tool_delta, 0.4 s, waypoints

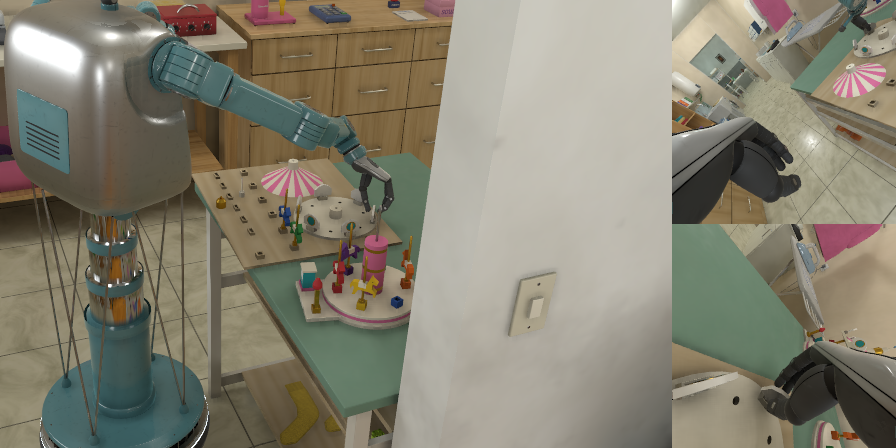R 176 1029 1898, 0 94 -35, 99 -6 -16, 18, tips 15 30 124, 21 64 126, 5 63 126. L -384 864 2332, 3 100 3, -96 3 -29, 18, tips 15 -30 124, 21 -63 125, 4 -63 125. Base. Camera 1084, 4 50 87, 100 -7 0

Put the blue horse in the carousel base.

R496500489500500500501t500500500i500500499m499500500 L500500500500500500501t500500500i500500500m500500500 B500500500
